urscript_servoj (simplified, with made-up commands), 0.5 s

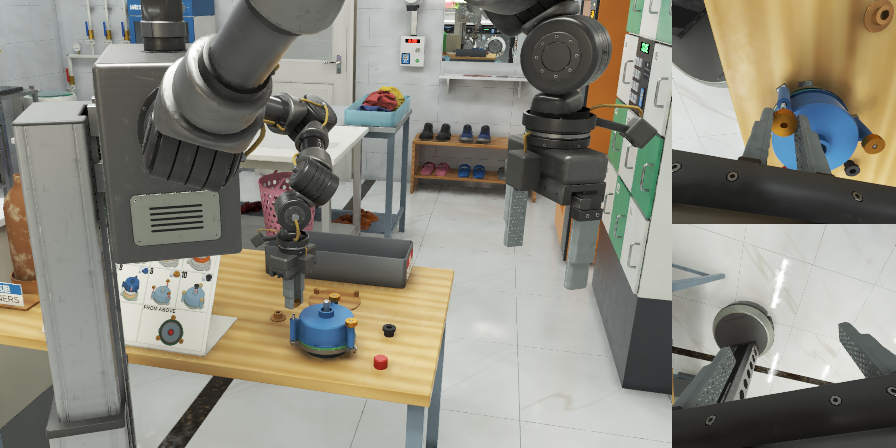R joints -18 131 19 112 -69 33 132, 415 -478 505, 0 0 -100, 0 -100 0, 110. L joints 72 34 -119 132 -69 -37 136, 290 242 129, 0 0 -100, 75 67 0, 23. Torso joints 894. Base. Camera 30 -1045 765, 25 91 -33, 96 -26 1
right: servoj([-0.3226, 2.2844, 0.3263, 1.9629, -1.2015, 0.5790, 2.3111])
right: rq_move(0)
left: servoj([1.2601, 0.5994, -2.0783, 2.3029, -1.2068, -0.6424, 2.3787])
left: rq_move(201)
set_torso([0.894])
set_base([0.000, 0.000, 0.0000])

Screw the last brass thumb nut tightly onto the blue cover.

right: servoj([-0.3233, 2.2852, 0.3271, 1.9632, -1.2011, 0.5787, 2.3124])
left: servoj([1.2390, 0.6054, -2.0850, 2.2781, -1.1829, -0.6557, 2.4003])
left: rq_move(254)
set_base([0.000, 0.000, -0.0001])
